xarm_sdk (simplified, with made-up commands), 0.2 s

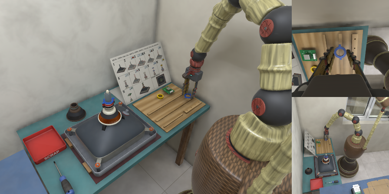R 446 -364 64, 1 0 -100, -98 18 -1, 44. Base. Camera 81 609 834, 45 -63 -63, -79 -61 5
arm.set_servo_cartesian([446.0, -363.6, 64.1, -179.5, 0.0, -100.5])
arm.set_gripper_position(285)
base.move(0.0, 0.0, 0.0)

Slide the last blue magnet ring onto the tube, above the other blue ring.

arm.set_servo_cartesian([460.9, -318.7, 95.6, -179.8, 0.2, -100.4])
arm.set_gripper_position(227)
